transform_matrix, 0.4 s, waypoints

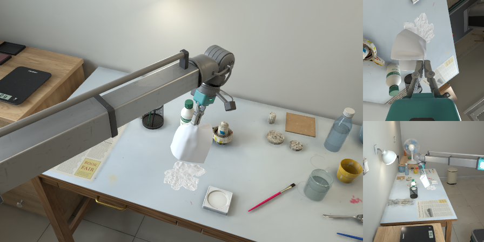R 799 -448 179, -35 17 -92, -82 42 39, 2. Camera 90 -616 843, 71 21 -68, 32 -95 3
matrix: -0.452 -0.820 -0.350 0.799 -0.892 0.417 0.175 -0.448 0.003 0.391 -0.920 0.179; gripper: 0.002

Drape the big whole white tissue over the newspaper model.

matrix: -0.184 -0.905 -0.382 0.845 -0.983 0.171 0.069 -0.490 0.003 0.389 -0.921 0.179; gripper: 0.005
